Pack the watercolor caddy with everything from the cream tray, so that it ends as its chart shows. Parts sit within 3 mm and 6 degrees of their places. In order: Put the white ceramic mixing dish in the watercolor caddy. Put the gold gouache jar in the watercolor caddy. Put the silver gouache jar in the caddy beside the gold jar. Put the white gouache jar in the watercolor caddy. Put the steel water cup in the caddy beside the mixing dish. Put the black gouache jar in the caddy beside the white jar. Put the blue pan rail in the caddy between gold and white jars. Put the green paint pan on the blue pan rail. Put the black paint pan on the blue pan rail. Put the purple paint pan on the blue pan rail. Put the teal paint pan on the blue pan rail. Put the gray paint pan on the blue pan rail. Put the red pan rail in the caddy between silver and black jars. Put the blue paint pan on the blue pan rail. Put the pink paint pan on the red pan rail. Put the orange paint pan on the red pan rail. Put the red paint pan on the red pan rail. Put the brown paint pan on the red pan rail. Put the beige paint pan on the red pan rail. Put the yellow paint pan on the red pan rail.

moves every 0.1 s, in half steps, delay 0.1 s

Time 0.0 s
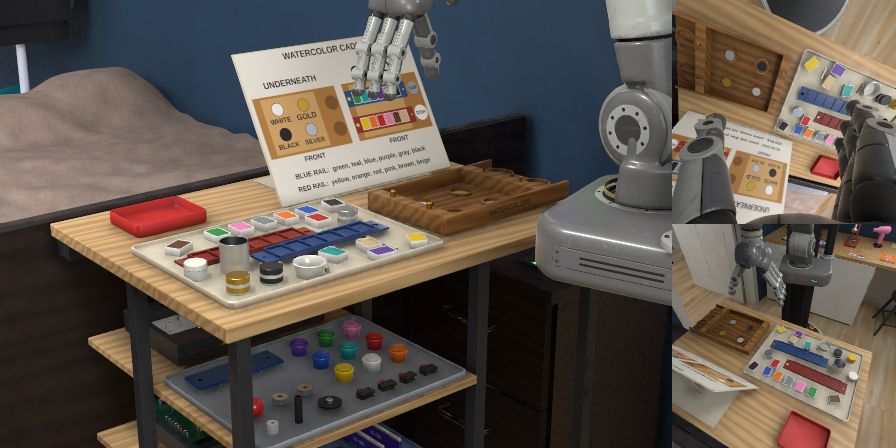C519 R528594713500600500443500418152t500408676i530590678m500590678r470590678e591499641

hold
Ri500503499r500503499
Ri500513494r500513494
Ri500520490r500520490
Ri500528482r500528482
Ri500522485r500522485
Ri500515489r500515489
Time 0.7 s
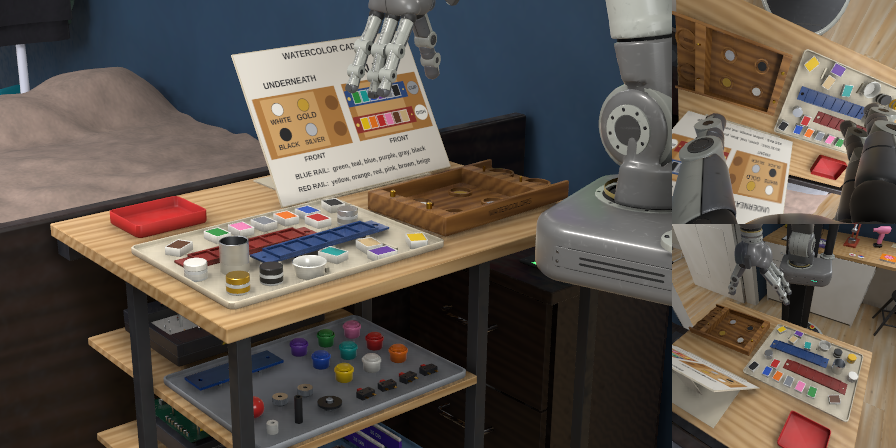C519 R528594713500600500443500418152t500407676i530613666m500590678r470613666e591499641

Ri500508494r500508494
hold
Rt500501500m500499500
R499498497t500509500m500491500
R497492494t500512500m500488500
R489496482t500511500m500489500
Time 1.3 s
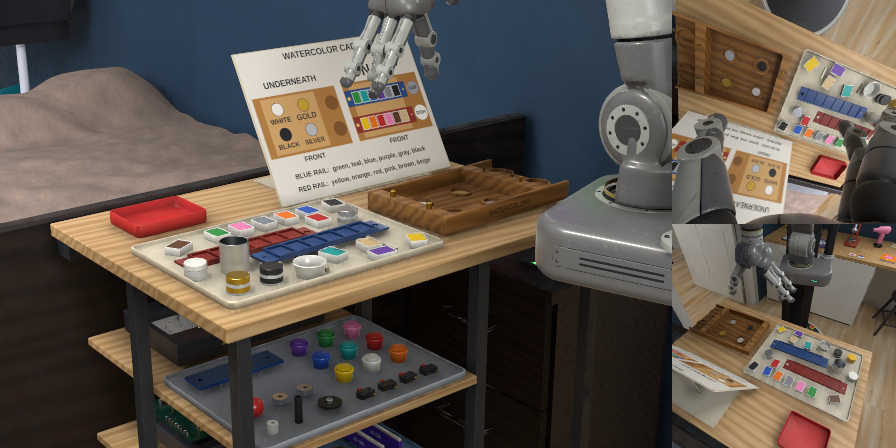C519 R527593712500600500443500418144t500415677i530624658m500582679r470624658e591499641

R482508471500498500500t500509499m500490499
R477520464t500508499m500489499
R475526463500498500500t500507500m500489500
R478528462t500507500m500488500
R477528464499498502500t500507500m500488500
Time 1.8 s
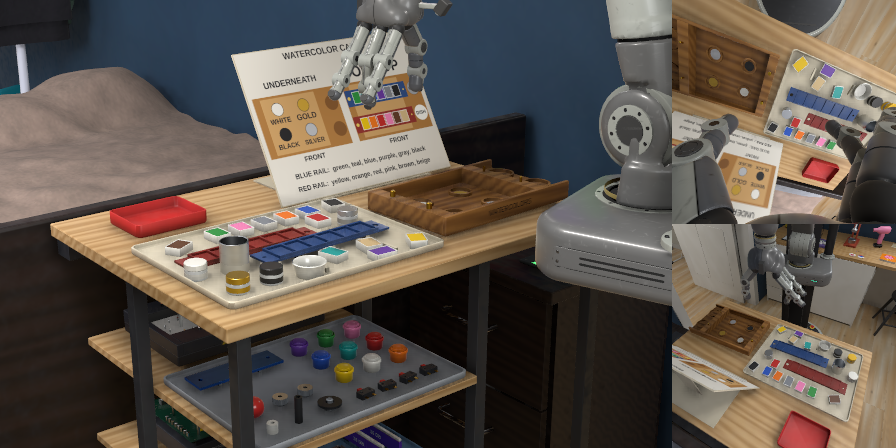C519 R521598703500600500444500417116t500426676i530623658m500566678r470623658e590498639

R478528462t500508500m500488500
R478530462499498502500t500508500m500488500
R478530462t500508500m500488500
R477530464500498500500t500509500m500488500
R475530463500496500500t500509500m500489500
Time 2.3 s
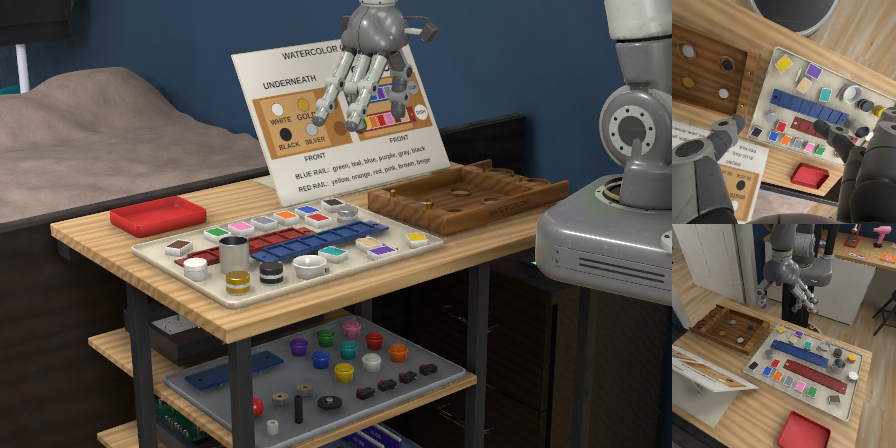C519 R515606694499600500445499417090t500436676i530623658m500549678r470623658e589499639

R475530463t500510500m500495500
R478528462499498502500t500510500m500495500
R479528463t500509500
R477530464499498502500t500511500m500498500
R475530463t500506500
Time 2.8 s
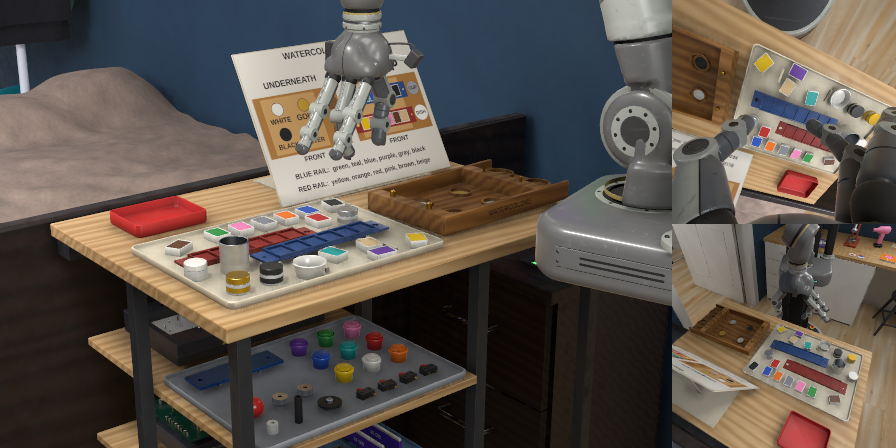C519 R508615682499600499447499415067t500450676i530623658m500540678r470623658e584500639

R478530462498498499500t500505499i500499500m500490498r500499500
R478528462t500503500i500501499m500499500r500501499
R477530464499498502500t500505499m500495499
R477530464t500504500i500505496m500505501r500505496
R478528462499498502500
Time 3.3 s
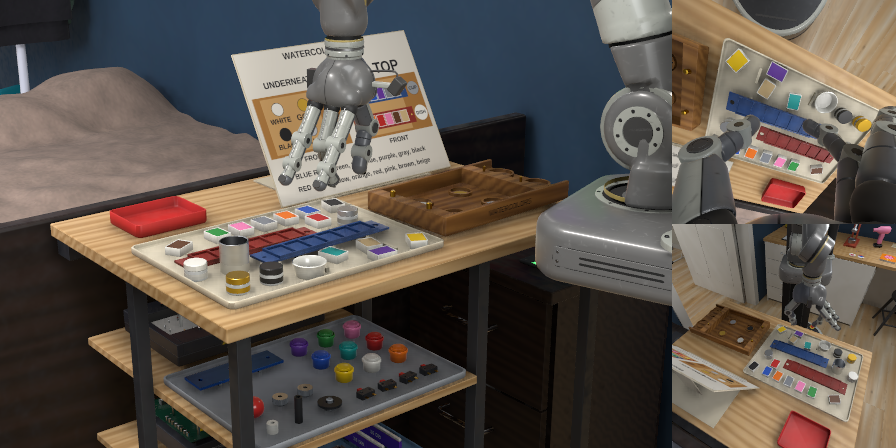C519 R502623673499600498448498415057t500456676i530622660m500536677r470622660e579501640

R478530462i500502498r500502498
R477530464500498500500
R477528464500496500500
R477530464
R478530462499498502500
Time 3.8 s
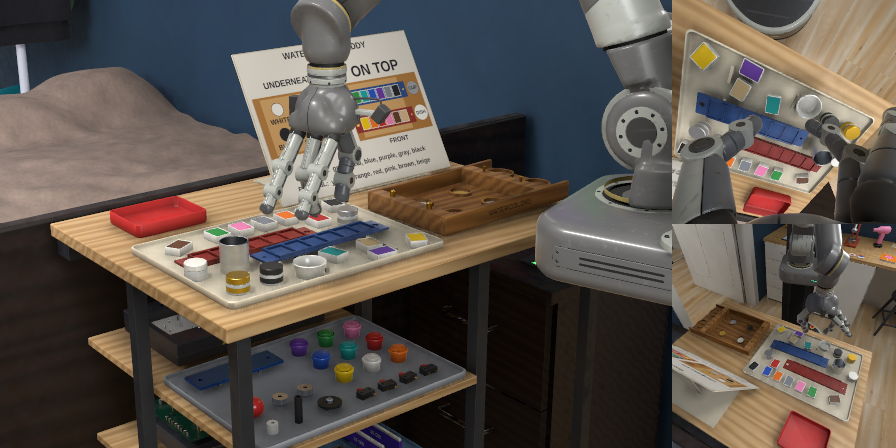C519 R495632662500600498450498413059t500458676i530624657m500540678r470624657e571504641

R478532465
R479534468499498502500
R482536471
R486538476
R491534483
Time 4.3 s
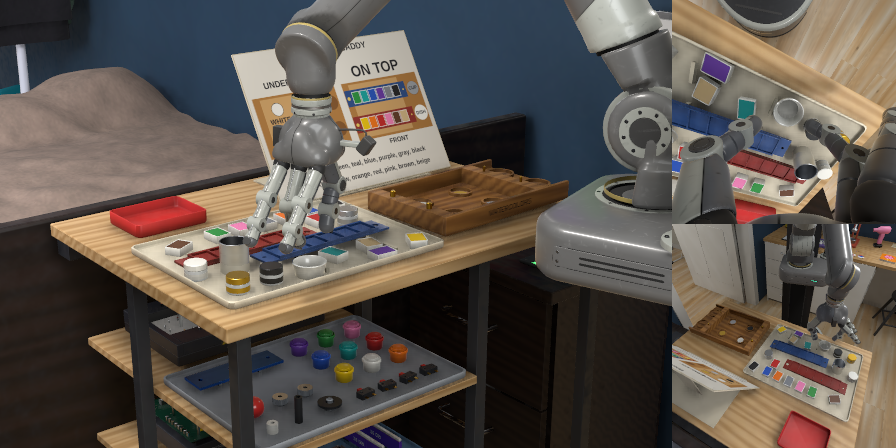C519 R489642653499600498451497413059t500458676i530624657m500540678r470624657e563508641

R497524494
R498512499
R500504500
hold
hold
R500504500
